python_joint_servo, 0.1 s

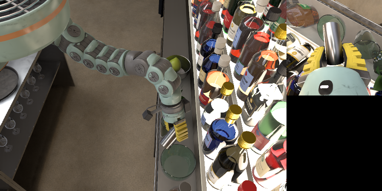R joints 68 20 -2 13 -16 -30 -55, 410 -515 1412, -9 -41 -91, 21 88 -42, 36. Torso joints 1126. Camera 66 -739 2117, 40 46 -79, 76 -65 1
arm.servo_j([1.182, 0.342, -0.029, 0.230, -0.285, -0.528, -0.962])
arm.gripper.move(0.036)
torso.move(1.126)

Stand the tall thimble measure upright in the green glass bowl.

arm.servo_j([1.266, 0.339, -0.039, 0.232, -0.171, -0.505, -0.900])
arm.gripper.move(0.027)
